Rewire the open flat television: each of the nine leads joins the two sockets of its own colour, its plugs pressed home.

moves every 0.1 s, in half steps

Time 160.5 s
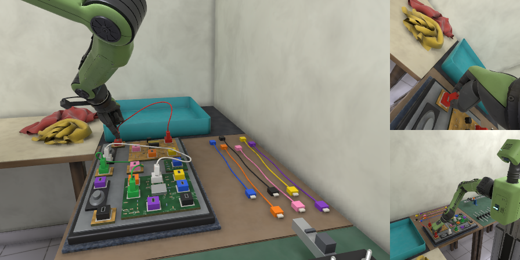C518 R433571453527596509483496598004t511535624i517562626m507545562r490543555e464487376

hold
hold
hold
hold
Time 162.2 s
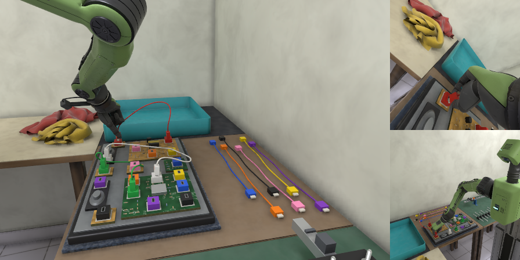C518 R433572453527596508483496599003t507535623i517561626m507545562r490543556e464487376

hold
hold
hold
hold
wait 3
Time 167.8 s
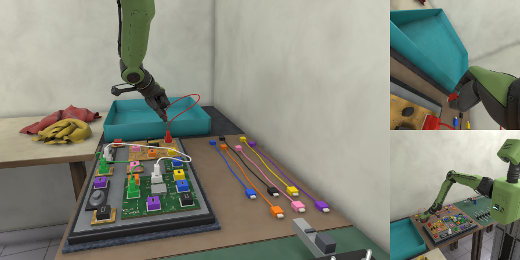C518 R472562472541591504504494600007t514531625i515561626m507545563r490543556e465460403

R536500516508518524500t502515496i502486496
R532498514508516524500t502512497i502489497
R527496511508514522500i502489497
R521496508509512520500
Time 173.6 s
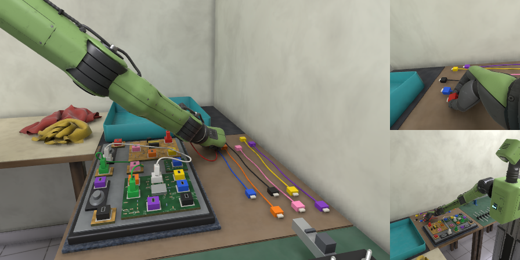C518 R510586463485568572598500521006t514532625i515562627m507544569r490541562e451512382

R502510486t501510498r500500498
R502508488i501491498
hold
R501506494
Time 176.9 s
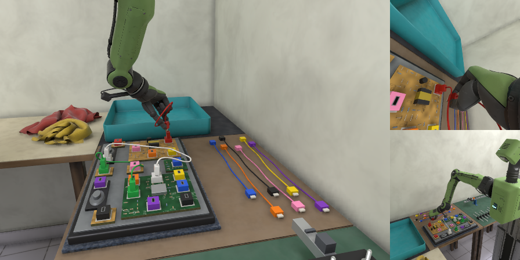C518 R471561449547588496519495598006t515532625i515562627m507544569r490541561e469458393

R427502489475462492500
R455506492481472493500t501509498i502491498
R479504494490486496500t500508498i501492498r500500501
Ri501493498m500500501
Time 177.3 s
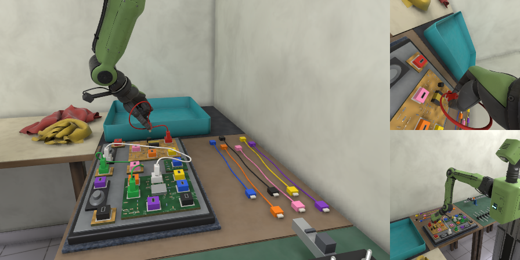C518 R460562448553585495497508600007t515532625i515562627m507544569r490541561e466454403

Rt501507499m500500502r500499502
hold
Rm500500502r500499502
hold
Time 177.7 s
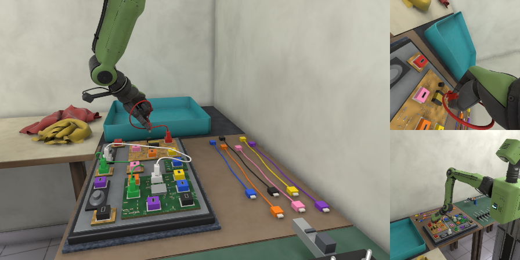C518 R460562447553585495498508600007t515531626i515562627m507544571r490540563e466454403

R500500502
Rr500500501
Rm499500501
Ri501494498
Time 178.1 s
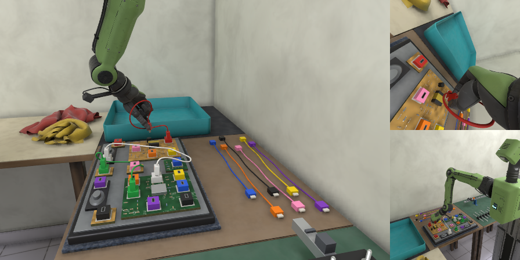C518 R460562448553585495498508600007t515531626i515562627m507544572r490540564e466454404

R500500500t500507498
hold
Rt501508498i501493499 B500500508
Rt501510498i501490498m500499499r500500499 B500500524
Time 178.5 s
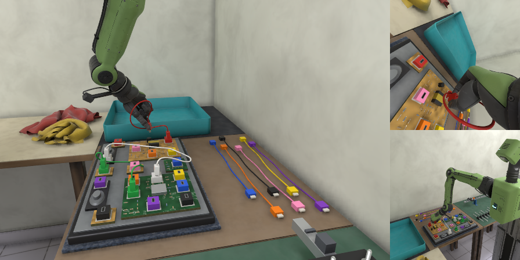C518 R460562448553585495497508600007t515531626i515562626m506544572r490540564e465454404

R498500502m500500498r500501498 B500500538
R495500503m500500497 B500500539
Rt501511497r500501498 B500500526
hold
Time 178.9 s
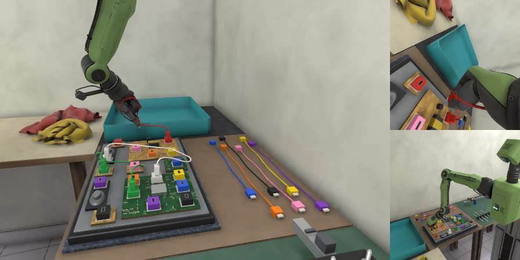C518 R449562459553585500488508599007t515531626i515562627m506544570r490541562e458454417

R503500496t501510498i501492498
Rt500509498
Ri501493498m500500501r500499501
Rt501508498r500499502
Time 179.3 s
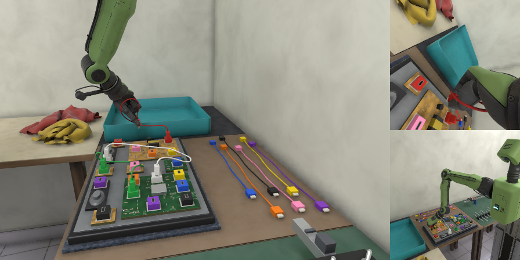C518 R449562459553585500487508599007t514531626i515562627m506544570r490541561e459454417

Rm500499502
R500498498
Rr500500501
hold
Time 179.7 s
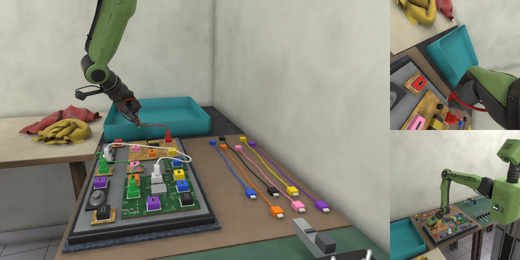C518 R449562459553585500487508599006t515531626i515562627m506543572r490540563e459454416

Rm500500501r500500501
R492500499499500504500
R477500492500500512500
R460498485501498518500
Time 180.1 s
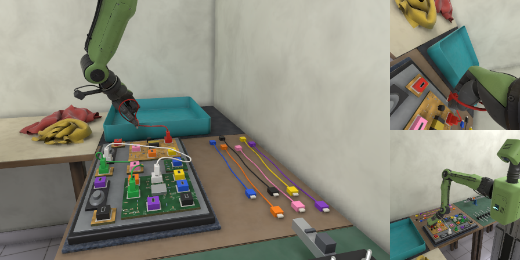C518 R447562458550587500487507599006t515531626i515562627m506543573r490540564e460455413

R441498479500492522500
R436502481499490526500
R448510485501494527500
R465512490502500525500
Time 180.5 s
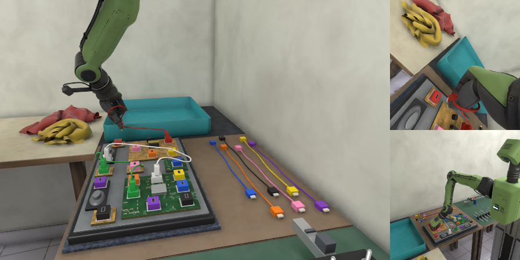C518 R435563454534594502481504598007t514531626i515562627m506543573r490540564e466462400

R483512495503506519500
R494508499502508513500
R498504500503506507500
hold
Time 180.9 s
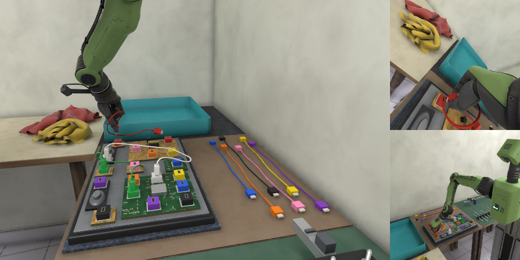C518 R433565454524597503485501599006t514531626i515562627m506543573r490540564e467467394

R502502500
hold
hold
hold
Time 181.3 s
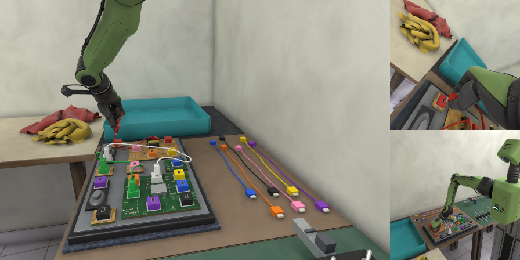C518 R433565454524597503485500599006t514531626i515562627m506543573r490540564e467468393

hold
hold
hold
R500500498
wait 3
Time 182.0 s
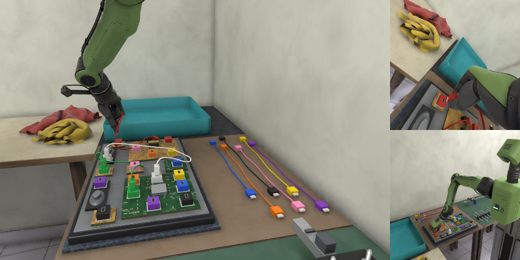C518 R433565454524597503486501599006t514531626i515562627m506543573r490540564e467468393

R504506501506506501500
R504514503510510502500
R502516500
R500516500504500503500
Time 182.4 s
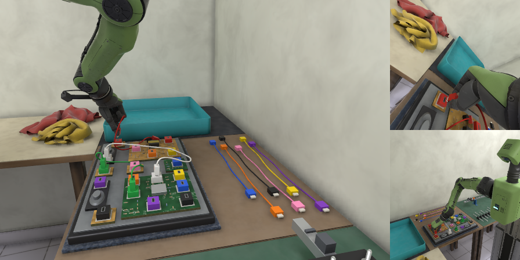C518 R434568454524597506490496599006t514531626i515562627m506543573r490540564e467478383

R500516502501498504500
R500512502501500504500
R500508500
R500504500
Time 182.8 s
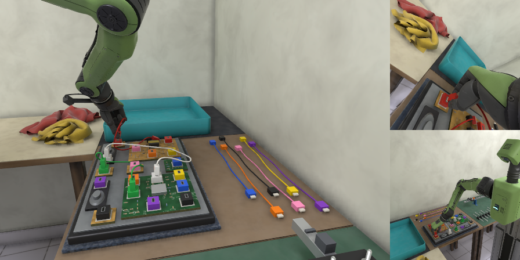C518 R434571454521598507490495599006t514531626i515562627m506543573r490540564e466482379

R500504500
hold
R498502500500500502500
hold
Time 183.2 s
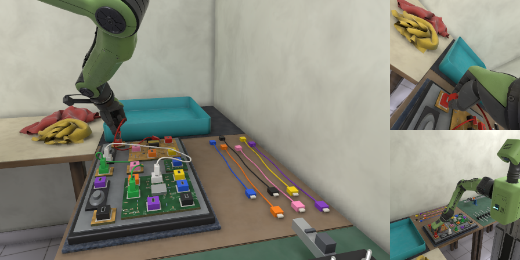C518 R434571454520598508490494599006t514531626i515562627m506543573r490540564e465483378

R498502498
R496502497
R492504499
R492504499502498500500
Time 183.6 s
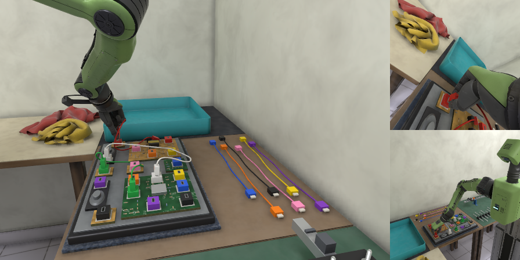C518 R432571454520598508490494599006t513531626i515562627m506543573r490540564e465485377

R492504499
hold
R500502500
hold
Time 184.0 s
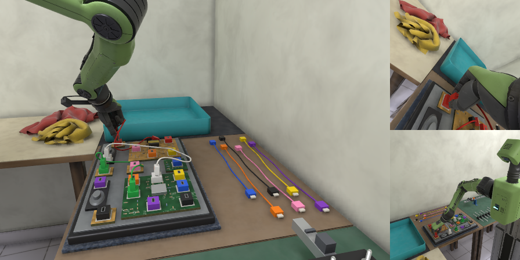C518 R432571454520598508489494599006t513531626i515562627m506543573r490540564e464486376

R504500499
hold
hold
R502502500500500500500
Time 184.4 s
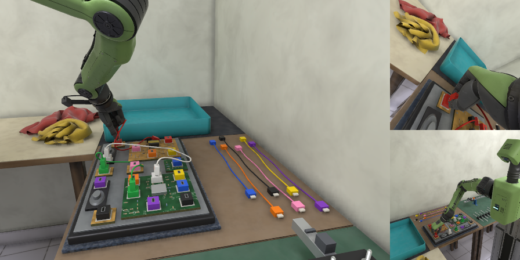C518 R432571454520598508489494599006t514532626i515562627m506543573r490540564e465485377

hold
hold
Rt501509498i501491498r500500501
Rt502515496i502486496m500500499r500500499
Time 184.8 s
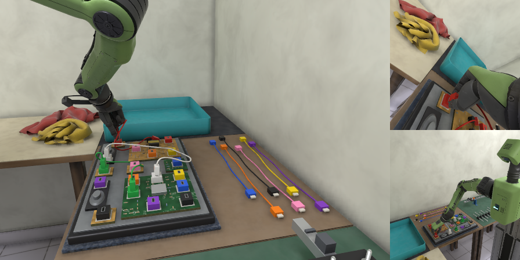C518 R432571454520598508489494599006t513532626i515562627m506543573r490540564e465485377

Rt503521493i504480493m500500497r500500497
Rt503524492i504477492
Rm500500497r500500497
R500500500500496498500m500500497r500500497
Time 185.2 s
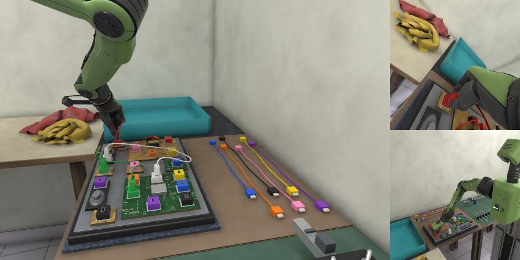C518 R432571454520598508489494599005t513533625i516561627m506543569r490540561e465485377

R498500502501494496500m500500497
R498502502501504496500t504519494i503481493m500500497r500501497
R498502500502516498500t503517495i502484495m500500497
R505502497501514508500m500500497r500501498
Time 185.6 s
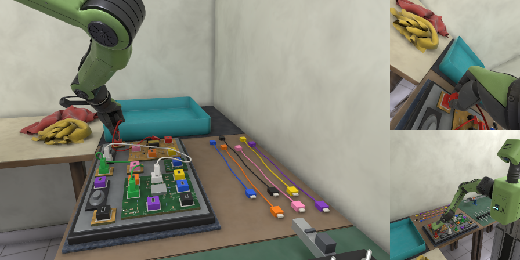C518 R432571454522597508492493599005t513532625i515561627m506544566r490541558e463489375

R509502495497504516500t504518495i503483494r500501498
R509504495494490513500i503482494m500501498
R505504497495484503500r500501499
R498502498500488488500m500501499
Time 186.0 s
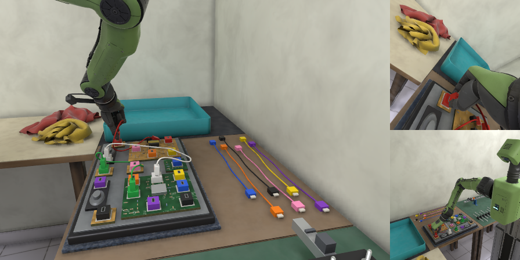C518 R433572454516598507487496599006t513532625i515562627m506545563r490543556e466479381

R494504501506496479500t503519494i503481494
R500504502504508501500
R508504501498516524500
R507506497499508506500
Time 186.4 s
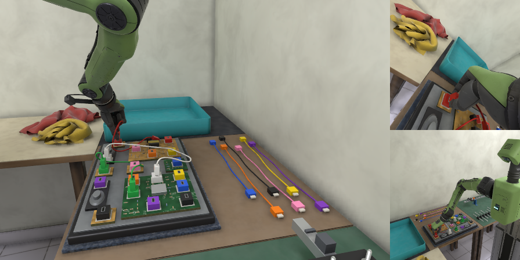C518 R433572454514599507493494600006t513532625i516561627m506545563r490543556e466482379

R497508493500498478500
R497508493500496486500t504517495i503483494
R505506497499498506500
R506506499498500510500
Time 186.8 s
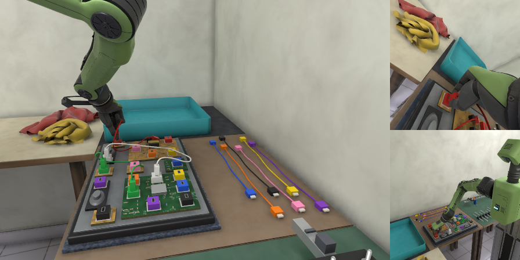C518 R433572453520598508490494599005t513533625i516562627m506545563r490543556e465486376

Rt503519494i502480493
Rt504522493i503477492
Rt505524492i504476491
Ri504476491
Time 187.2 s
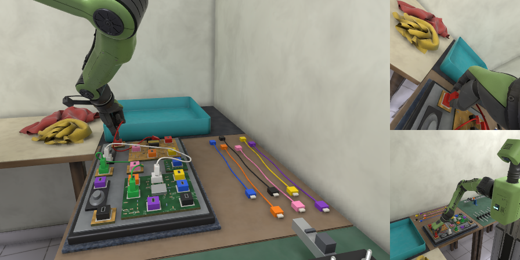C518 R433572453518598508490494599004t512534625i520562627m506545563r490543556e465484377

R502506498t505522492
Rt504521493i496478492
R502506498
hold
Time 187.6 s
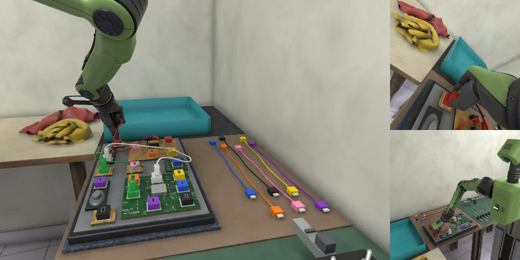C518 R433572453518598508490494599004t512534625i517562627m506545563r490543556e465485377

hold
R502504500t505518494i502479493
R502500500t504517495i501481494
R500498500t505516495i501482494
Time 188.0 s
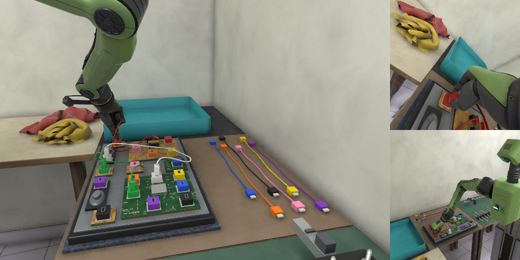C518 R433572453518598508490494599005t512534625i517562627m506545563r490543556e465484378

R500498502500502500500t504515496
R500498502t504515496i502484495
Rt503512497i501487496
Rt503510497i501490497m500500502r500500502
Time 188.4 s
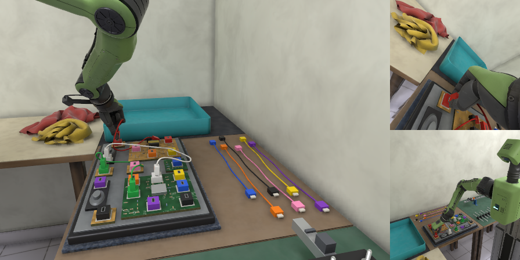C518 R433571454518598507491494599006t513532625i515562627m506545563r490543556e465484378

Rm500499503r500499503
Rm500499504r500499503
R500504500t503513497i502487497m500500502
R502504500500500502500t502516496i502485496m500501500r500500499
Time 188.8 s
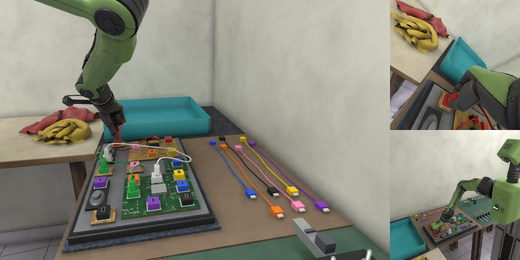C518 R433572454518598508491494599006t513532625i515562627m506544566r490542559e465484377

R502504500t503517496i503483495m500501498r500501498
Rt503518495i503482494m500501497
hold
Ri502483494r500500499
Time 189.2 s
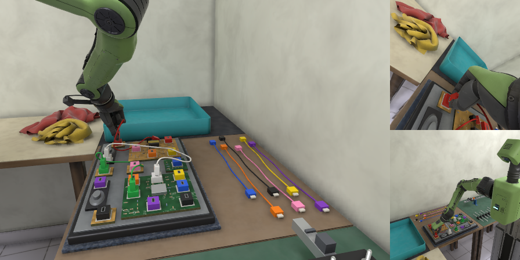C518 R433572454517598508491494599006t513532626i516561627m506545563r490543557e465484378

Rt503517495
hold
Ri503484495
R500502500500500498500t503518495i503483495
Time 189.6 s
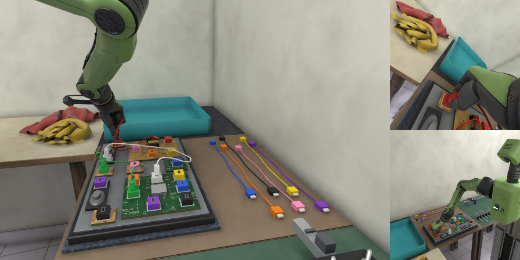C518 R433572454517598508491494599006t513532626i516561627m506545563r490543556e465484378

R498502500500496488500t503519494i503483494m500500499
R496502501501494484500
R502502498500504498500t503518495
R507502495500514512500
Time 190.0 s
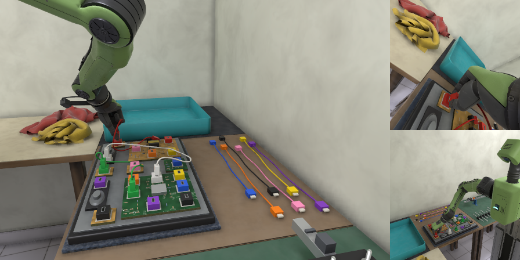C518 R433572453521597508492494599006t513532625i516562627m506545562r490543556e464488375

R504504499500512502500t504519494i503482494
R499504504500504486500t504521493i503479493
R501504504501496492500t504522493
R507504505501492508500i503478492
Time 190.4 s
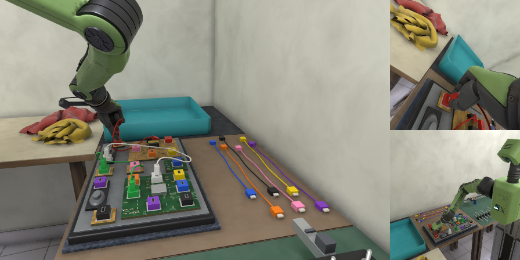C518 R433572454523597508493493600006t513532625i516561627m506545562r490543556e462491374

R510504504497488516500i503479493
R506504501495490515500t504521493i502480493
R501506494499498496500t504520494i501481493
R497508491500506478500t504519495i502482494
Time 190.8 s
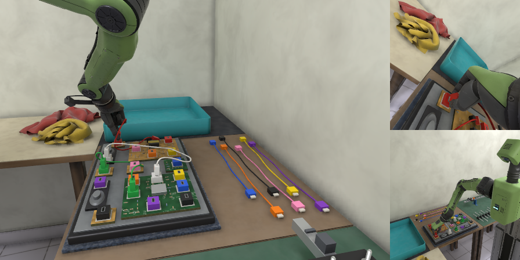C518 R433572454520598508489494599006t512533625i516561627m506545562r490543556e466483378

R499508494500506486500t504518495i502483494
R505506497499502506500t504517495
R508506499t504515496i502483495
R506508499499500504500i503484495
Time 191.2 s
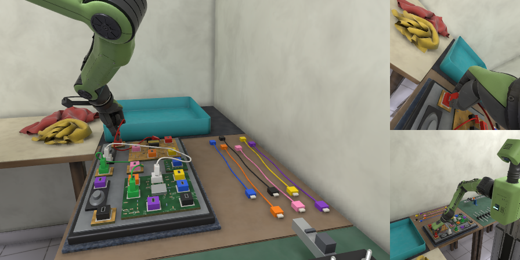C518 R433572453520598508491494599006t512533625i515562627m506545562r490543556e464486376

R504506499i503484495
hold
hold
hold
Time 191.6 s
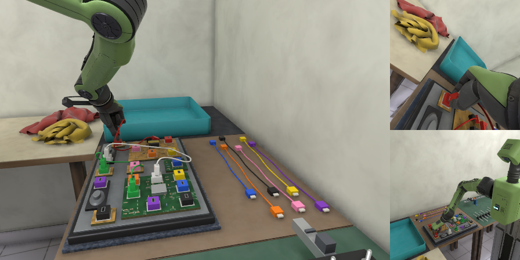C518 R433572453520598508491494599006t512533626i516562627m506545562r490543556e465486376

R503506496498500498500
R501506496499496484500
R497506495497494473500
R500506498499504492500
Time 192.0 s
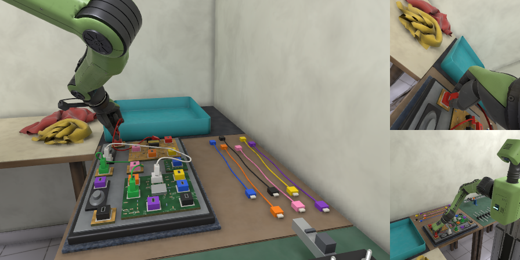C518 R432572453530595507488496599006t513533625i516563627m506545562r490543556e462492373

R508506503503514515500
R508508503501512504500
R502510500496504487500
R503512496497496493500t504517495i502483495
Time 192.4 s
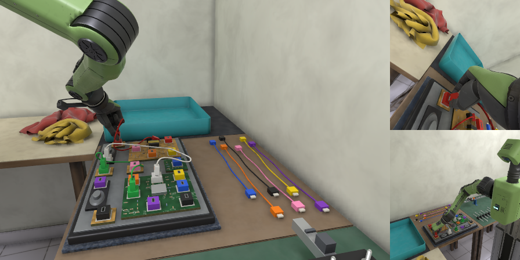C518 R432572453529595506494495600006t512533626i516562627m506545562r490543556e460495372

R509512495499492508500
hold
R509512497498498498500
hold
